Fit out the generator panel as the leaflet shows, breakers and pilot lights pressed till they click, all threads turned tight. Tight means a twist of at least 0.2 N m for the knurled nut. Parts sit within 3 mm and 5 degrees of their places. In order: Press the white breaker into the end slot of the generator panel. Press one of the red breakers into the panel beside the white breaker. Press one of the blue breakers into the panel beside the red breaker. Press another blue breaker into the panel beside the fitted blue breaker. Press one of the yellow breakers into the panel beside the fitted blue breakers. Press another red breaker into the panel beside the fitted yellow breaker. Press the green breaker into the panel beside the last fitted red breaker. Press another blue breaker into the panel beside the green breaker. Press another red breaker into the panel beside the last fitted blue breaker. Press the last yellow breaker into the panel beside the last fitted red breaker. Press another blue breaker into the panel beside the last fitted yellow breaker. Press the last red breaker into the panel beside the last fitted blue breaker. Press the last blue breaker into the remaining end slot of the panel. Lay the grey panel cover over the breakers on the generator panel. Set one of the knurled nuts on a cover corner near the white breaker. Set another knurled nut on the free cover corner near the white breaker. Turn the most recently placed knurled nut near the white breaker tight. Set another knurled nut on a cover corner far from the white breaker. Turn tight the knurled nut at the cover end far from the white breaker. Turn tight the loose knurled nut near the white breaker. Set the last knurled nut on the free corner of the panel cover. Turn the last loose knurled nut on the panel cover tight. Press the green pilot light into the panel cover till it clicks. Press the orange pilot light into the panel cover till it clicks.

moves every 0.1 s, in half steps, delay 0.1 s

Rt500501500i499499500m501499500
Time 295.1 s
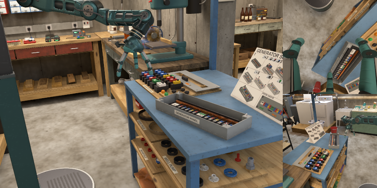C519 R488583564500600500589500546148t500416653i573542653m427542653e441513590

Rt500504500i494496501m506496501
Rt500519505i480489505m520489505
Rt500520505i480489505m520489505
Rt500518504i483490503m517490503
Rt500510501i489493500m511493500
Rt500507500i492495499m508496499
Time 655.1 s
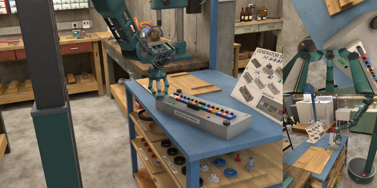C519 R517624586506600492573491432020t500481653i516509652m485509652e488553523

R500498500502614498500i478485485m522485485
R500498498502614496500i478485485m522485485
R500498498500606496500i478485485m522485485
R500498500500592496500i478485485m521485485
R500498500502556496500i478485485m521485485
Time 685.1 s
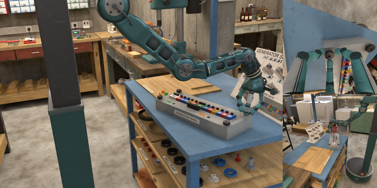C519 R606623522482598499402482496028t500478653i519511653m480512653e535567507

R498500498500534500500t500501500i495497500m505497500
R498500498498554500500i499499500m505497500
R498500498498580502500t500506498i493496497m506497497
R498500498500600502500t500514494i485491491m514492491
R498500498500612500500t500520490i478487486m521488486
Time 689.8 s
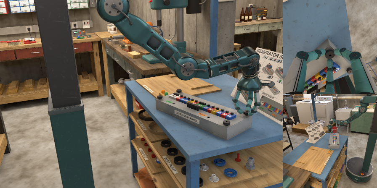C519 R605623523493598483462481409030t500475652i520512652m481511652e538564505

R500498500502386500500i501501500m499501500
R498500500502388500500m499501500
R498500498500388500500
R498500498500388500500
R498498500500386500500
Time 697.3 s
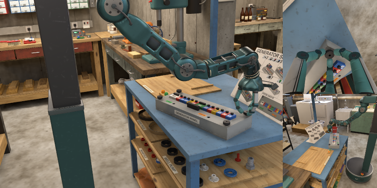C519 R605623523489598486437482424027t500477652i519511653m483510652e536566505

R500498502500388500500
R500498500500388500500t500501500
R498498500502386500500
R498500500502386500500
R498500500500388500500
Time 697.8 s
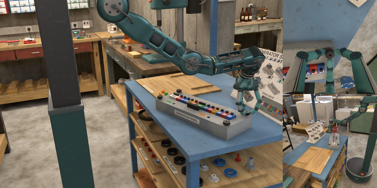C519 R605623523506598483532482407028t500477652i520511652m482511652e542559505

R498500500500388500500
R498500500500386502500i501500500m498501500
R498498498500386502500
R500498498500386500500
R500500498500388500500t500499500m499501500
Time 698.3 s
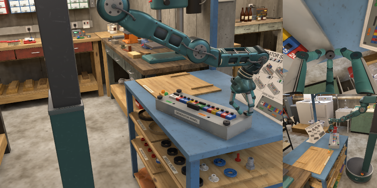C519 R606623522518598496596482478030t500477652i520512652m480512652e549549508

R500500498500388500500i501501500m499501500
R500498498500386500500t500498500
R500498500500386500500i501501501
R500500500498386500500
R500500500498386500500m499501500
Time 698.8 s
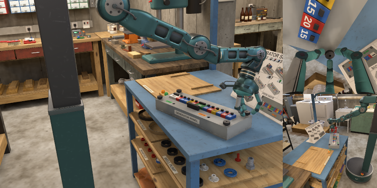C519 R606623522513598514569481570033t500475652i522513652m479512652e548550511

R502500500498388500500
R502500500500388500500
R502502500500386500500
R500502500500386500500
R502500500500386498500
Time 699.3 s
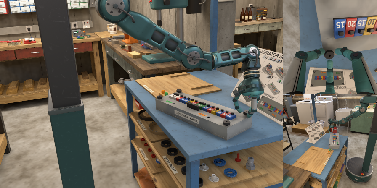C519 R606623522495598518476481595034t500475652i522513653m478513652e541559511

R502500502500388498500
R500500502500388498500
R500500502500388500500
R500500500500390500500
R502500500500398498500
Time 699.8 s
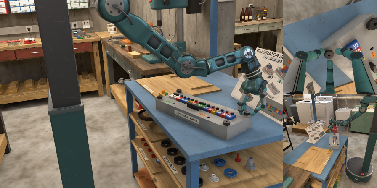C519 R606623523482598505406481530034t500475652i522513653m478513652e536566509

R502500500500420498500
R500500500500456498500
hold
hold
hold
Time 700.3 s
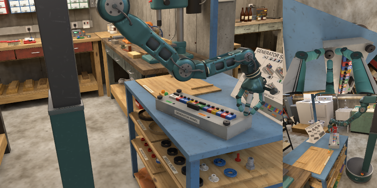C519 R606623522483598499402482494034t500475652i522513653m478513652e534568507

R500500500500502502500t500503500i496498500m503498500
R500500500500504502500t500504500i495497500m504498500
R500500500500510500500
R500500500500518500500t500504500i495497499m504498500
R498500500500534500500t500499500i495497499m504498500
R498500498500554500500i499500500m504498500
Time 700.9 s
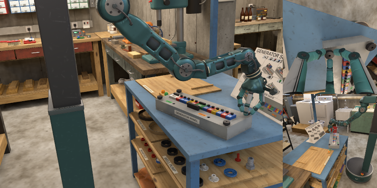C519 R606623522482598500402482503024t500479652i517510653m482510652e535567508

R498502498500580500500t500503499i496498498m503498498
R500500498500600500500t500512496i488493494m511493494
R500500498500612500500t500517493i482489490m517490490
R498500498500614500500t500518492i481488488m520488488
R498500500498614502500t500519491i479487486m522487486
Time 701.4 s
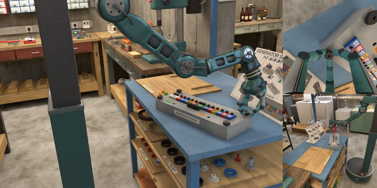C519 R606623522488598514435482574021t500480652i515509652m484509652e538564510

R498498500500614502500i478487486m523486486
R498498500500614500500m523486485
R496498500500616500500m522486486
R496498500500614502500
R496498500500614502500
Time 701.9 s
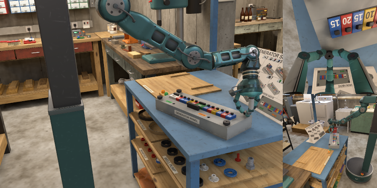C519 R606623523506598517530482594021t500480652i515508652m484509652e545554512

R496498500500614502500
R496498500502614500500
R496498500502614500500m522486485
R496498502502614500500
R496498502502614500500t500518491m522486485
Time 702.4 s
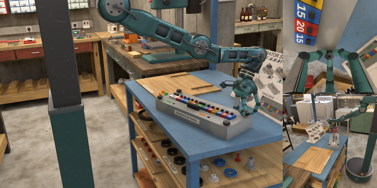C519 R606623523518598504595482523020t500480652i515509652m484509652e550547510

R498498502502616500500m522486485
R498498502502616500500m522486485
R498498502502614500500m522486486
R498498502502614498500m522486486
R498498502500616498500i478486485m522486485
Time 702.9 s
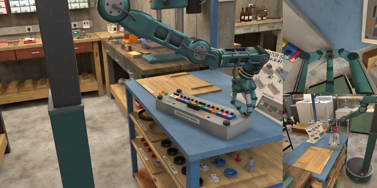C519 R606623522512598487569482430020t500480652i515509652m484509652e546554506

R498498502500616498500m522486485
R498498502502614498500m522486486
R500498502502614498500m521486486
R500498502500614498500i477486485m521486486
R500498502498616498500i478486485m521486486
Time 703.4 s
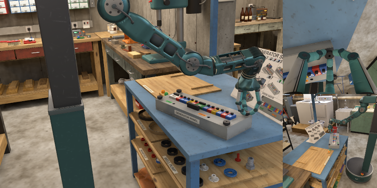C519 R606623522494598482476481405020t500480652i515509652m484509652e539563505

R500498500498614498500m521486486
R500498500500606496500i478486485m521486486
R500498500500592496500i478486486m521486486
R500498502498556498500i478486486m521486486
Ri478486486m521486486
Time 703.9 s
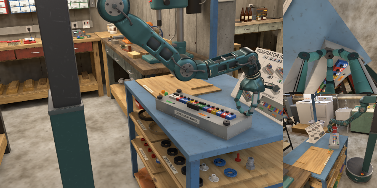C519 R606623522483598493410482460020t500480652i515509652m484509652e535567506

Ri478486486m521486486
R500498502500500498500i478486486m521486486
Ri478486486m521486486
R500498502500498498500t500514493i483489490m516489490
R500498502500490498500t500505498i494496497m506496497
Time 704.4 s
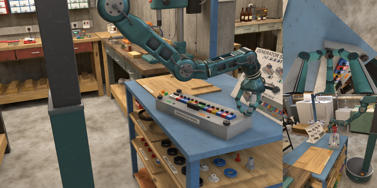C519 R606623522483598493408482464020t500480652i515509652m484509652e535567506

R500498504500478500500t500499500i501500500m499500500
R500498504500458500500t500499500
R500498504500438498500t500499500i501501500m498501500
R498498502500414498500t500498500i501501500m498501500
R498498502500396500500t500497499i502501499m497502500
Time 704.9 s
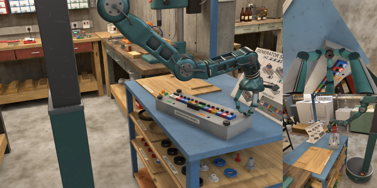C519 R606623523486598488427482435026t500477652i518511653m483510652e536567505

R500498502500388500500
R502498500502386500500t500500499
R500500500502388500500t500501500
R498500500502388500500
R498500500500386500500i502501500m499501500
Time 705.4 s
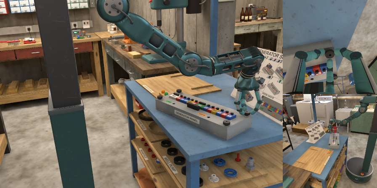C519 R605623523503598482516482403030t500475651i520511652m480511652e542560505

R498498498500386500500
R498498500500386500500
R498500500500386500500
R500500498500386500500t500499501
R500498498500388502500m499501501
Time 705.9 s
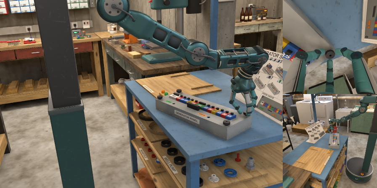C519 R605623522518598493591481463032t500476652i522512652m479512652e548550508

R500498498500388502500
R500498500500386500500
R500500500500386500500
R500500498498386500500
R500500498498388500500
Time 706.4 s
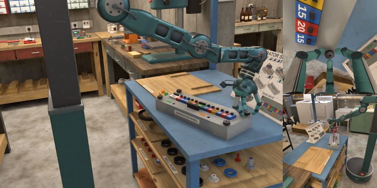C519 R606623522514598511579482558034t500475653i522513652m478513653e548549511

R500502500500386500500
R502500500500386500500
R502500500500386500500
R502500500500388498500
R502502500500388498500
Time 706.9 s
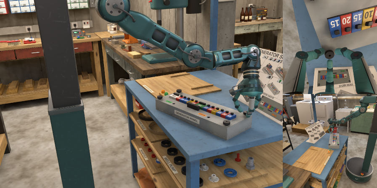C519 R606623522498598519491481598034t500475653i522513652m478513653e541559511

R502500502500388498500
R502500502500386500500
R500500502498386500500
R500500502500388498500
R500500500500396498500
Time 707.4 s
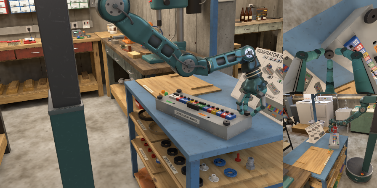C519 R606623523483598507412481544034t500475653i522513652m478513653e536566509

R500500500500412498500
R500500500500446500500
hold
hold
R500500500502500500500
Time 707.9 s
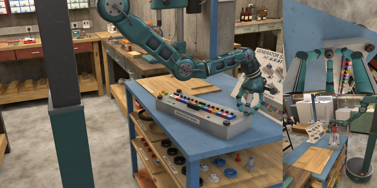C519 R606623522482598498402482494034t500475653i522513652m478513653e535567507

hold
hold
R500500500500502500500t500503500i498499501m503498500
R500502500500504500500t500505500i497498501m505497500
R500502500500510500500t500505500i496498500m505497499
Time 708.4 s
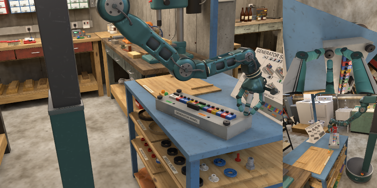C519 R606623523482598499402482494031t500476653i521512653m479512653e535567507

R500500500500518500500t500505500i495497500m505497500
R498500498500534500500t500500499i495497500m505497500
R498500498498554500500t500502499i499499499m501499499
R498500498498580502500t500509496i491495494m509495494
R498500498500600502500t500517493i483490490m518490489
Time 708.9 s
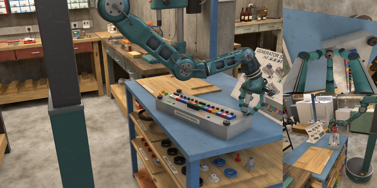C519 R606623522482598505405482525024t500478653i517510653m483510653e536566509

R498500498500612500500i483490490m518489489
R496498498498614500500t500518492i481489489m520488488
R496498498498614500500t500519491i479488488m522487486
R496498500500614500500t500520490i478487487m524486485
R496498500500614500500i479487487
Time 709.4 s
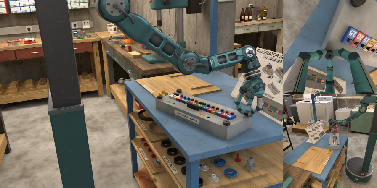C519 R606623522495598517470482594020t500481652i515509652m484509652e540560511

R496498500500614502500
R496498500502614502500
R496498502502614500500
R496498502500614500500
R496498502500614502500
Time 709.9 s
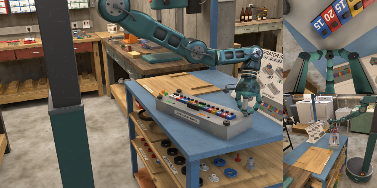C519 R606623522513598514565481574020t500481652i515509652m484509652e548550512

R496498502502614502500
R496498502502614500500
R498498502502614500500i478487486m524485484
R498498502502614500500m524485484
R498498504500614500500m523485485
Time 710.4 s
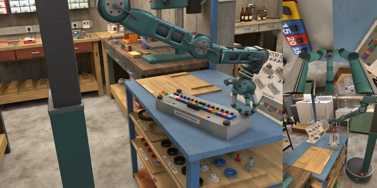C519 R606623522518598497597482483020t500481652i516509652m484509652e549548508

R500498502500614498500m523485485
R500498502502616498500m523485485
R500498502502616498500m523485485
R500498502500614498500m523485485
R500498502500614498500m523485485
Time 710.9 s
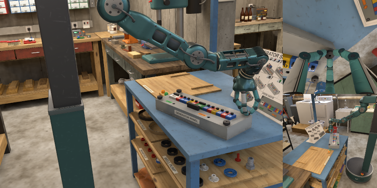C519 R606623522506598483536482408020t500481652i516509652m485509652e543559505

R500498500500616498500m523485485
R500498500498616498500m522485485
R500498500498616498500m522486485
R500498500498614496500m522486485
R500498498498604496500m522485485
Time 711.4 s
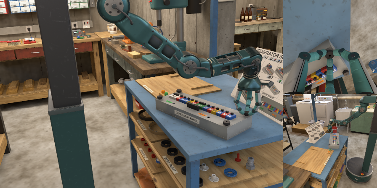C519 R606623523487598486440481422020t500481652i516509652m485509652e537566505

R500498498498590498500m522485485
R500496500498556498500m522485485
R500496500498522498500m522485485
Rm522485485
Rm522485485
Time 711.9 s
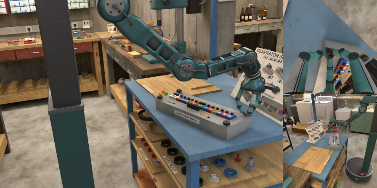C519 R606623522482598494409481464020t500481652i516509652m485509652e535567506

Rt500515493i483490490m517488489
R498498500498492498500t500505498i494496497m506496497
R498498502498480496500t500499500i501500500m499500500
R498498502499458494500t500499500
R498498502499436492500t500499500i501501500m498501500
